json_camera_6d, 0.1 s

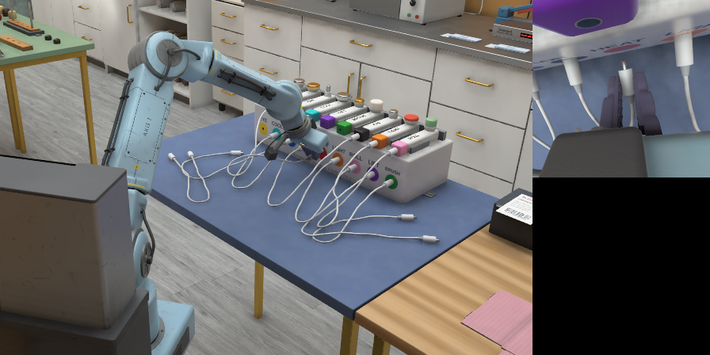R 111 -63 1613, 37 61 71, 69 34 -65, 12. Camera 706, 2 -90 -44
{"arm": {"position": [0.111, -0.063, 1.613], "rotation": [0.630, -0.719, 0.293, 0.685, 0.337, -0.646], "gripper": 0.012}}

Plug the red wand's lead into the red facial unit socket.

{"arm": {"position": [0.114, -0.064, 1.615], "rotation": [0.630, -0.719, 0.293, 0.685, 0.337, -0.646], "gripper": 0.000}}
